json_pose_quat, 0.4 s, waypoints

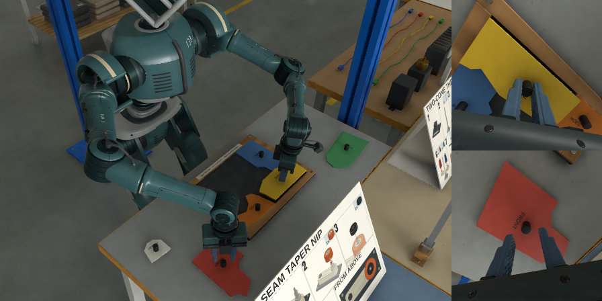R 561 -267 55, 0 0 -100, 69 72 0, 36. L 502 85 47, -7 -3 -100, 49 -87 -1, 15. Base. Camera 975 -751 1072, -47 54 -70, 75 66 2
{"right": {"position": [0.561, -0.267, 0.055], "rotation": [0.001, 0.372, 0.928, -0.002], "gripper": 0.036}, "left": {"position": [0.502, 0.085, 0.047], "rotation": [0.005, 0.966, 0.254, -0.038], "gripper": 0.015}, "base": [0.000, 0.000, 0.000]}

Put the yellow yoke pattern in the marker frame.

{"right": {"position": [0.561, -0.267, 0.048], "rotation": [0.002, 0.371, 0.929, -0.002]}, "left": {"position": [0.501, 0.084, 0.041], "rotation": [0.003, 0.967, 0.254, -0.034], "gripper": 0.000}}
